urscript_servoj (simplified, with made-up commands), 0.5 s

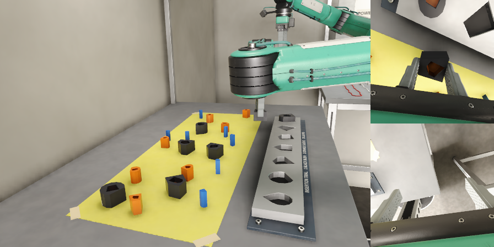R joints 116 65 -89 112 -70 108 -129, 480 -346 267, 0 0 -100, 0 -100 0, 110. L joints 86 26 -85 111 87 -94 -77, 499 40 63, 1 0 -100, -32 95 0, 42. Torso joints 565. Base. Camera 309 1012 326, 43 -86 -29, -90 -43 -5
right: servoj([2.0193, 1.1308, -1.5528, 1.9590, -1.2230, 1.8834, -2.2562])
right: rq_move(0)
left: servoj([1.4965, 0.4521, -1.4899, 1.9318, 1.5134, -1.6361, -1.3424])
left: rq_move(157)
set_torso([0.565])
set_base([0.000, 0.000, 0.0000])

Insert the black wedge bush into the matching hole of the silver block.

right: servoj([2.0173, 1.1311, -1.5540, 1.9583, -1.2254, 1.8820, -2.2581])
left: servoj([1.4684, 0.5565, -1.4730, 2.2184, 1.5253, -1.6594, -0.4822])
left: rq_move(180)
